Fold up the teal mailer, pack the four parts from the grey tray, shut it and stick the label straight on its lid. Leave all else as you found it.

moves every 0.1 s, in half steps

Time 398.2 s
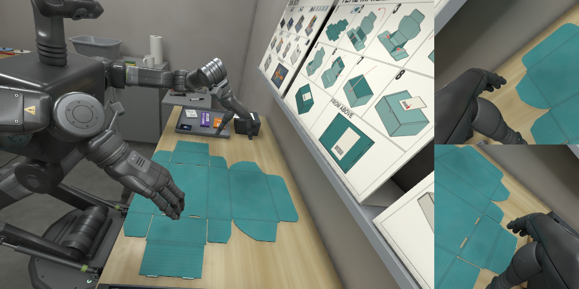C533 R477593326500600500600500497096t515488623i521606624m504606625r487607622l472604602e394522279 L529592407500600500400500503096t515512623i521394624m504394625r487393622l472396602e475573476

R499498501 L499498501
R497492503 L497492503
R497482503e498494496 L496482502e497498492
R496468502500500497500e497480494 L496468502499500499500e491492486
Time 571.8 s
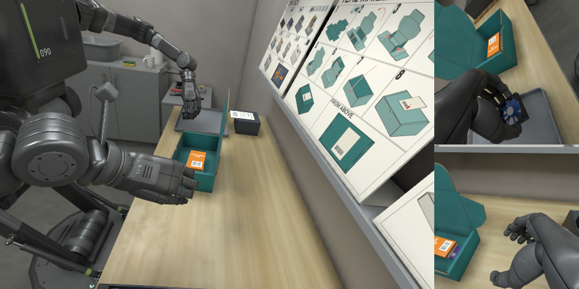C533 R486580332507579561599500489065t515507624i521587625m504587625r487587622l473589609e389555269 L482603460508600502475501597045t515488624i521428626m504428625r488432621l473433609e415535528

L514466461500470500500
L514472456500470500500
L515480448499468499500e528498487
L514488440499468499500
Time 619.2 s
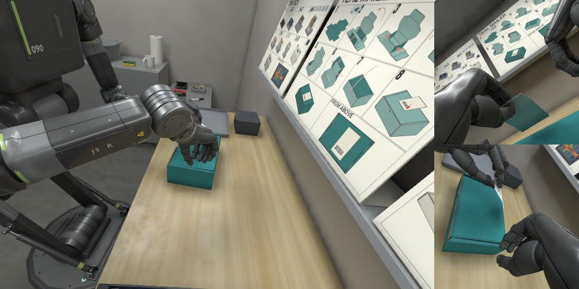C533 R496588360505600508552490585010t515535625i521559625m504560625r488560621l473562609e421551291 L495582398584552490448585507000t515458624i521446625m505447625r487448621l472449609e399598470

L499506504501498501500
L500514503503498500500
L500520503504498498500
L499520501
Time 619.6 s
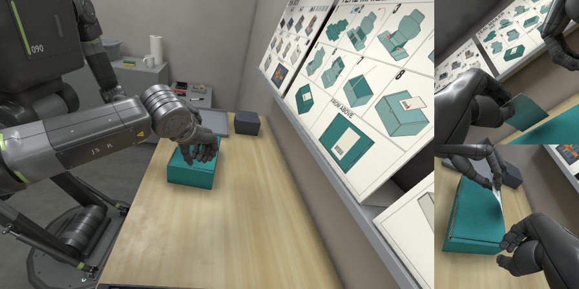C533 R496588360505600508552490585010t515535625i521559625m504560625r488560621l473562609e421551291 L495585399585552492448585508000t515458624i521446625m505447625r487448621l472449609e399598470

L497520503503500500500
L494518503
L490520505
R502498507497498500500 L486522503e492500509
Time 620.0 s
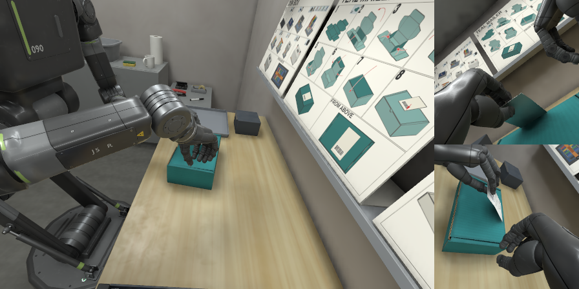C533 R496588360505600508552490585010t515535625i521559625m504560625r488560621l473562609e421551291 L494589399585553492448585509000t515458624i521446625m505447625r487448621l472449609e397598471

R514502535489488498500 L486520503
R528506564480476495500 L489516503
R538508586474468493500e578486577 L490514505
R541508589473468494500 L493516505
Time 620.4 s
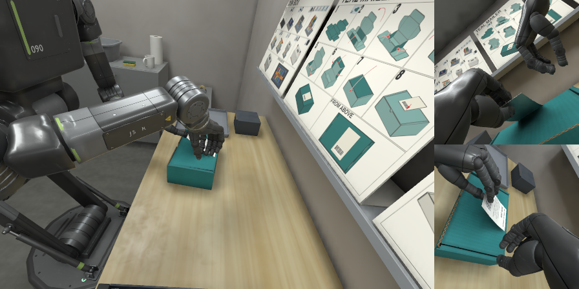C533 R502590372508600496537501593010t515535625i521559625m504560625r488560621l473562609e431550300 L492593399585552492448585509000t515458624i521446625m505447625r487448621l472449609e396598472

R539508587473468494500 L492514503
R532508581476470494500 L490514502
R519504553484480494500
R507500522
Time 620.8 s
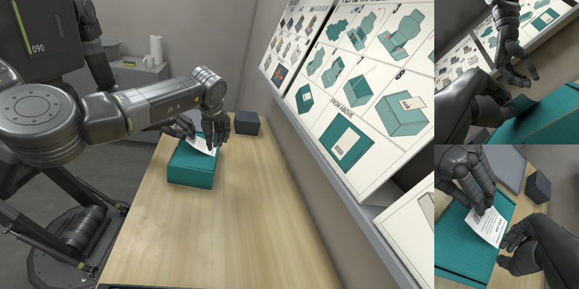C533 R508591384512598484521513597010t515535625i521559625m504560625r488560621l473562609e443547317 L490595400585553492448585509000t515458624i521446625m505447625r487448621l472449609e394598473

hold
hold
hold
hold
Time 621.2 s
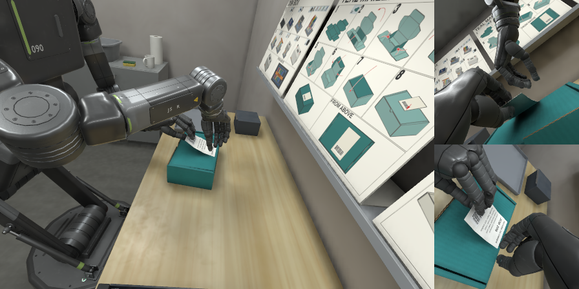C533 R508591384513598484522513597010t515535625i521559625m504560625r488560621l473562609e443547317 L490595399585553492448585509000t515458624i521446625m505447625r487448621l472449609e394598473

hold
R499498504
hold
hold
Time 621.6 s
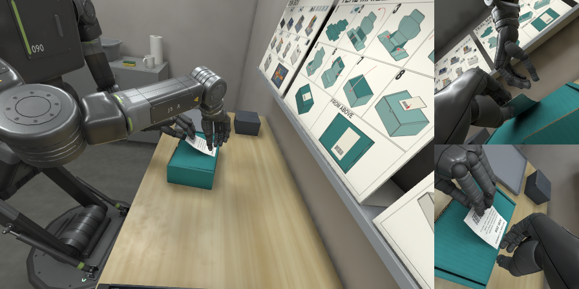C533 R508591385513598484522513597010t515535625i521559625m504560625r488560621l473562609e443547318 L490595400585553492448585509000t515458624i521446625m505447625r487448621l472449609e394598473

hold
R506520535
R510540566
R507542561 L499500501
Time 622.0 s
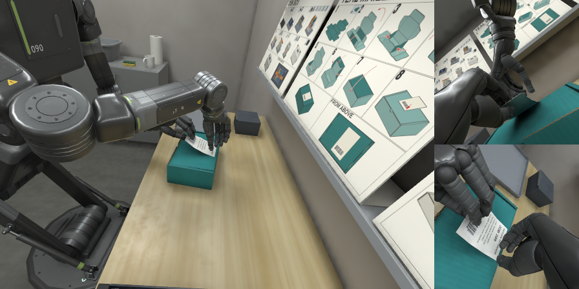C533 R510596392512598484521513597010t515535625i521559625m504560625r488560621l473562609e444548323 L490595399585553492448585509000t515458624i521446625m505447625r487448621l472449609e394598473

R504528528
R500520503
R497518497
hold
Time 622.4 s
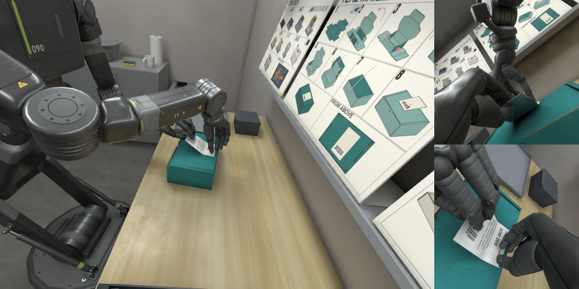C533 R510601394513598484522513597010t515535625i521559625m504560625r488560621l473562609e445550327 L490595400585553492448585509000t515458624i521446625m505447625r487448621l472449609e394598473

hold
Lt501493498i499507498m500505498l500501500
Ri500501501
hold
